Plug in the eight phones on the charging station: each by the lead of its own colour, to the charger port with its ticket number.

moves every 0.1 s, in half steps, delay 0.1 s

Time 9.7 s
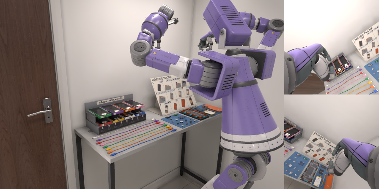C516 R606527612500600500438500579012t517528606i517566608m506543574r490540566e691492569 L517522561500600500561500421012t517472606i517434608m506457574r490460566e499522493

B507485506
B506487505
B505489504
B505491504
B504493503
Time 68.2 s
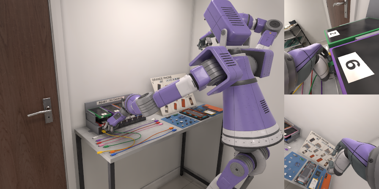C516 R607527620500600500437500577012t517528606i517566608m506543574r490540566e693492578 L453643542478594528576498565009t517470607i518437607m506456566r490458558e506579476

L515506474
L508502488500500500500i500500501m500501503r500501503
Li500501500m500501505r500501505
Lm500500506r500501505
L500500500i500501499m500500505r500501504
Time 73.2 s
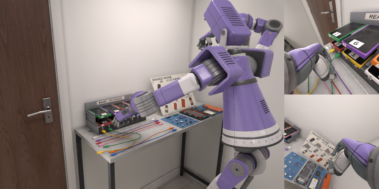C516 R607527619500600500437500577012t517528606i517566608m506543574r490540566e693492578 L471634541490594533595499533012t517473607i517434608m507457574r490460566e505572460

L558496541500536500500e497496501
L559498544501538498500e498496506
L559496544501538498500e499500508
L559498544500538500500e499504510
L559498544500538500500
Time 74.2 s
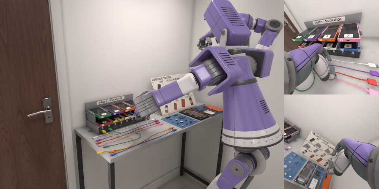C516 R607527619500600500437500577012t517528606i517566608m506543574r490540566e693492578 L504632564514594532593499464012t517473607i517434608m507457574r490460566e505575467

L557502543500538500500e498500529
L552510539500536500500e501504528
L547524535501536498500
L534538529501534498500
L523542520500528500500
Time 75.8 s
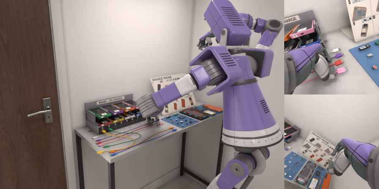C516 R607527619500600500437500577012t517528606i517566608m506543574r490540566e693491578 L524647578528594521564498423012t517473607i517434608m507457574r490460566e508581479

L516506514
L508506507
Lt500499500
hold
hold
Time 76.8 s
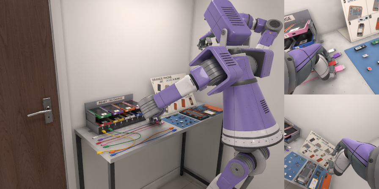C516 R607527619500600500437500577012t517528606i517566608m506543574r490540566e693491578 L527648581527594521564499423005t518468607i518439608m507457574r490460566e509583481

Lt500501499i500502499
L501504498t500497498i501505497m500500499r500500499
Lt500493497i501508496m500500497r500500497
Lt501492497i502508496
Lm500500497r500500497
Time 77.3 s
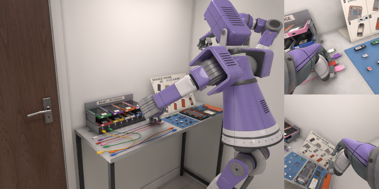C516 R607527619500600500437500577012t517528606i517566608m506543574r490540566e693491578 L527648581527594521564499423004t518468606i519441608m507457572r490460563e509583481

Lt500492497i501509496m500500497r500500497
Li501509496m500500497
Lm500500497r500500497
hold
Lm500500497r500499497
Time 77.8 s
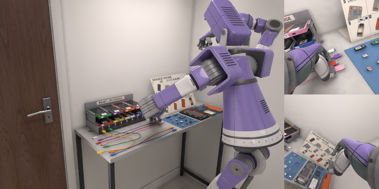C516 R607527619500600500437500577012t517528606i517566608m506543574r490540566e693491578 L527648581527594521564499423004t518468607i519441608m507456567r490460559e509583481

hold
L501494498t500492496m500500497r500499498
L498472493500496500500e489484494
L493452485500486500500i501510495m500499498r500499499e484480484
L486440474500474500500e488482475
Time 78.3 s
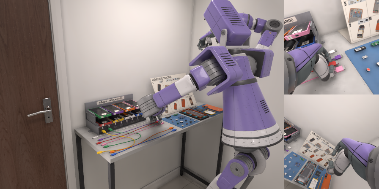C516 R607527620500600500437500577012t517528606i517566608m506543574r490540566e693492578 L526642579526594522567499426004t518467606i518441609m507456564r490458557e507580480

L483440464501468498500e491484470
L481438464500466500500e492484474
L480440461500464500500e491484478
L479442463500464500500
L476448464500464500500
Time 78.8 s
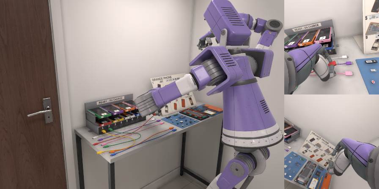C516 R607527620500600500437500577012t517528606i517566608m506543574r490540566e693492578 L520626570518594530587499451004t518467607i518441609m507455563r490458556e505576473

L470456464498464499500
L464470464498466499500
L455482465500464500500
L449494465500464500500
L442502465498464499500e496490486
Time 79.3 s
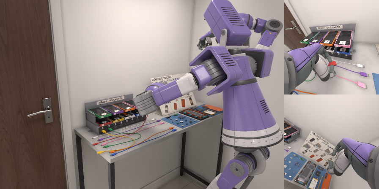C516 R607527619500600500437500577012t517528606i517566608m506543574r490540566e693492578 L507619559506594535599498487004t518467607i518441609m507455563r490458556e504574468

L438506466497464501500e498490487
L438510466499464502500e500494487
L438512466500464500500
L436514465500464500500
L439510468500466500500
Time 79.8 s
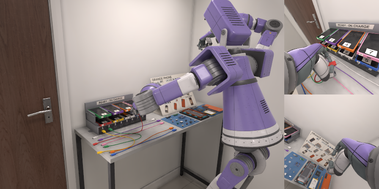C516 R607527620500600500437500577012t517528606i517566608m506543574r490540566e693491578 L492621551496594535599498517004t518467607i518441609m507455563r490458556e504572465

L438510466499464502500
L437512468499464502500
L438520472500464500500
L440534479500466500500e501508515
L450548491500472500500e503516527
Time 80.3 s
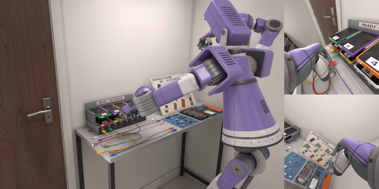C516 R607527619500600500437500577012t517528606i517566608m506543574r490540566e693491578 L474626543485594531587498548004t518467607i518441609m507455563r490458556e504573466

L459560503500476500500e508526537
L469564510500480500500e512530540
L475560512499486502500
L482548511499490502500
L487530506500492500500
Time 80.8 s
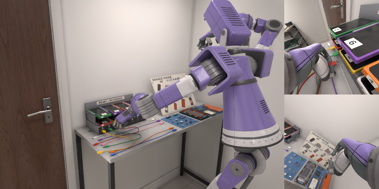C516 R607527620500600500437500577012t517528606i517566608m506543574r490540566e693492578 L465643545480594528578498563004t518467607i518441609m507455563r490458556e507580475

L495512502
hold
L502500501
hold
hold
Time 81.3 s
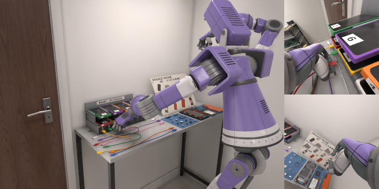C516 R607527619500600500437500577012t517528606i517566608m506543574r490540566e693492578 L465643545479594528577498564004t518467607i518441609m507455563r490458556e508581476

hold
hold
hold
hold
hold
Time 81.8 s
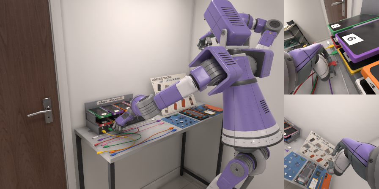C516 R607527620500600500437500577012t517528606i517566608m506543574r490540566e693492578 L465643545479594528577498564004t518467607i518441609m507455563r490458556e508581476

hold
hold
hold
hold
hold
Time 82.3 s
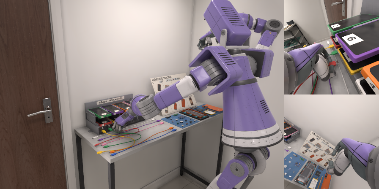C516 R607527619500600500437500577012t517528606i517566608m506543574r490540566e693492578 L465643545479594528577498564004t518467607i518441609m507455563r490458556e508581476

L491498507501500503500t501488494i503513493r500499500
L484498516501498503500t501487493i503514491
L486498516t501486493i502515491
L492500510500498500500
L495500507500496500500
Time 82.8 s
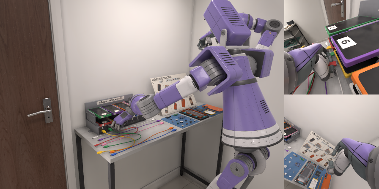C516 R607527619500600500437500577012t517528606i517566608m506543574r490540566e693492578 L462643548478594528576499565003t517467606i522441609m507455563r490457556e508582480

L495498507502496501500
L496498505502496501500
L496500505
Lt505486493
hold
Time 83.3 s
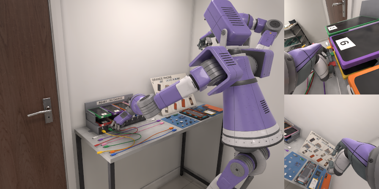C516 R607527619500600500437500577012t517528606i517566608m506543574r490540566e693492578 L462643548477593528574498567003t516467606i522441609m507455563r490457556e509582481

hold
hold
hold
hold
hold
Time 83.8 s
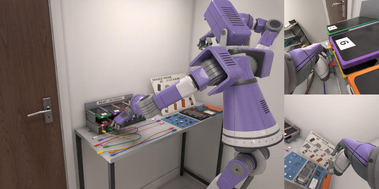C516 R607527619500600500437500577012t517528606i517566608m506543574r490540566e693492578 L462643548477593528574498567003t517467607i522441609m507455563r490457556e508582481

hold
hold
hold
hold
Lt506486493r499500499
